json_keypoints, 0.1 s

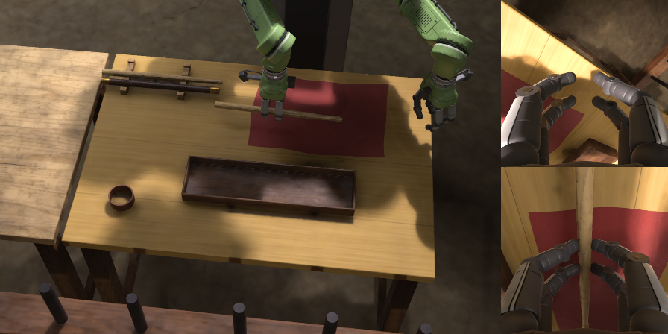R 424 -55 51, 0 -1 -100, -100 0 0, 13, tips 18 -14 146, 18 15 146, -18 14 146, -18 -14 146. L 432 349 89, 0 0 -100, 83 56 0, 22, tips 18 19 147, 18 -19 146, -18 -19 147, -18 19 147. Base. Camera 1654 54 1589, -56 -8 -83, -13 99 -1
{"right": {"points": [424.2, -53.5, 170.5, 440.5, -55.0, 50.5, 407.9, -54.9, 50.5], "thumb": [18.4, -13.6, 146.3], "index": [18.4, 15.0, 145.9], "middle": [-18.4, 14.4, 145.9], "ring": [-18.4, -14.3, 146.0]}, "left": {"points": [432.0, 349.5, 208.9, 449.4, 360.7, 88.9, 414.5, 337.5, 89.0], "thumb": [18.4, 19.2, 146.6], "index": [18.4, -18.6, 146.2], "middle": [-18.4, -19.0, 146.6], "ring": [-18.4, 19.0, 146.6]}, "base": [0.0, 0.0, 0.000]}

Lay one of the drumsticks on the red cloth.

{"right": {"points": [422.2, 6.5, 166.9, 432.3, 6.5, 46.9, 412.3, 6.6, 46.9], "thumb": [18.4, -2.2, 141.5], "index": [18.4, -0.5, 139.6], "middle": [-18.4, -0.6, 139.8], "ring": [-18.4, 0.4, 139.9]}, "left": {"points": [432.0, 349.5, 208.9, 449.6, 360.7, 88.8, 414.4, 337.3, 88.9], "thumb": [18.4, 19.3, 146.6], "index": [18.4, -19.0, 146.3], "middle": [-18.4, -18.6, 146.0], "ring": [-18.4, 18.6, 146.0]}, "base": [0.1, 0.2, 0.000]}
